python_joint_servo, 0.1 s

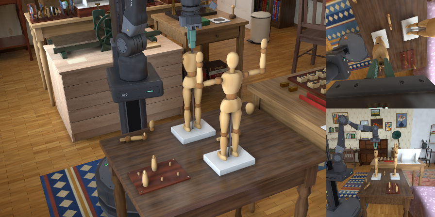R joints -30 21 76 0 83 -60, 491 179 1153, 0 0 -100, 100 0 0, 16. Torso joints 466. Base. Camera 1894 -256 1638, -87 19 -46, 24 97 -5
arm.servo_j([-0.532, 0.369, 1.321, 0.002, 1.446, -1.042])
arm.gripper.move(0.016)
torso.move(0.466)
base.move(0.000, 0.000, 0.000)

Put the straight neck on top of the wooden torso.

arm.servo_j([-0.533, 0.372, 1.332, 0.002, 1.433, -1.041])
arm.gripper.move(0.007)
